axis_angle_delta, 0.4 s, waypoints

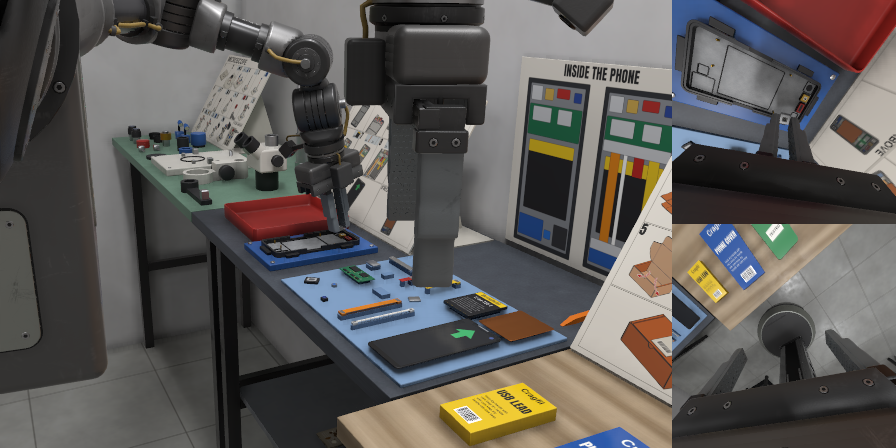R 318 -161 1061, 0 0 -100, -31 -95 0, 110. L 532 534 836, 20 3 -98, 92 33 20, 14. Base. Camera 135 -508 1188, 34 89 -30, 94 -35 1

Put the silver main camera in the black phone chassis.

left position: 1.6 4.5 -1.0; rotation: 0.25 -0.23 -0.94 11.7; gripper: 1.2
base: 0.0 0.0 0.0
